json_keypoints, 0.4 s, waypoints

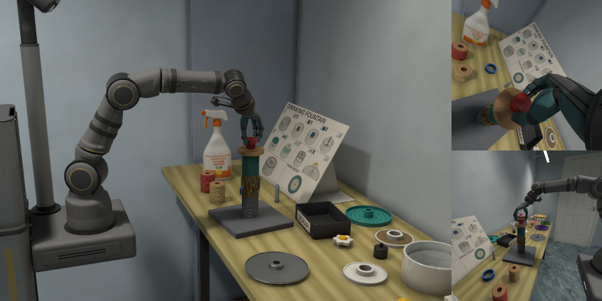R 559 -6 276, -1 -1 -100, 84 55 -1, 43, tips 13 12 104, 18 67 106, 3 67 106. Base. Camera -49 -1522 722, 31 91 -28, 94 -33 0
{"arm": {"points": [560.5, -5.1, 396.2, 533.0, -23.4, 276.6, 585.8, 11.2, 275.8], "thumb": [12.6, 11.6, 104.3], "index": [18.2, 67.5, 105.5], "middle": [3.4, 67.1, 105.6]}, "base": [0.0, 0.0, 0.000]}

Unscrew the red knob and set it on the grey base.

{"arm": {"points": [559.4, -6.3, 397.4, 528.5, 6.9, 277.5, 589.2, -20.1, 277.2], "thumb": [13.0, 9.3, 104.2], "index": [18.2, 68.6, 105.5], "middle": [3.5, 69.6, 105.5]}, "base": [0.1, 0.0, -0.001]}
